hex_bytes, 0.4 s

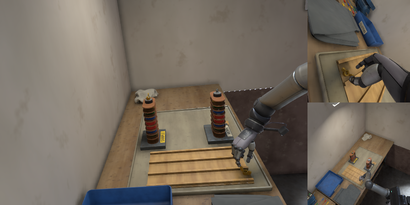R 247 564 756, 0 100 0, -91 0 -42, 16, tips 12 20 104, 13 59 105, 5 37 62, -8 34 55. Base. Camera 622, -4 38 92, 99 11 0

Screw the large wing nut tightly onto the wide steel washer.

8317F07EF8017FE70BCF2800800800800800800800800800800800800800800800
